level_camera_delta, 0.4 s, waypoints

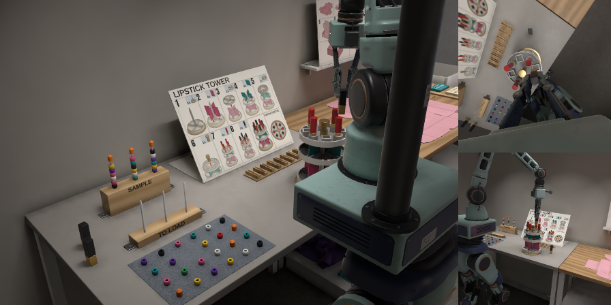R 303 374 1166, -1 100 0, 100 1 -6, 17. Base. Camera 1408, -1 43 90, 100 3 0

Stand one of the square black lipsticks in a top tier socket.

R502539496499501499483 B500500500
